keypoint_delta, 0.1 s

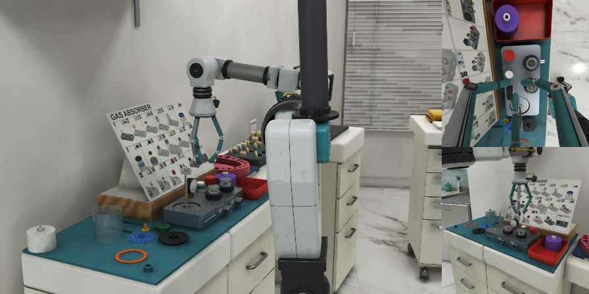R -59 493 1813, 0 100 1, 50 1 -87, 30, tips 0 -21 199, 19 11 200, -18 11 199. Base. Camera 665, 0 24 97, 100 1 0

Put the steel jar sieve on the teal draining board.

R476490444503499494499499502t500501500i500501500m500500500
